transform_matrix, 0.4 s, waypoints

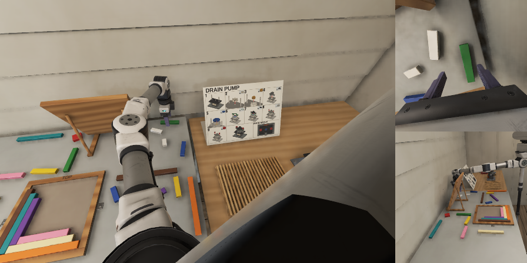R 879 -277 50, -1 -1 -100, 84 -54 0, 73. Base. Camera 236 -44 658, 57 -38 -73, -56 -83 0
matrix: 0.538 0.843 -0.010 0.879 0.843 -0.538 -0.010 -0.277 -0.014 -0.003 -1.000 0.050; gripper: 0.073
base: 0.000 0.000 0.000

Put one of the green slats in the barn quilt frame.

matrix: 0.543 0.839 -0.014 0.881 0.839 -0.543 -0.006 -0.278 -0.013 -0.009 -1.000 0.023
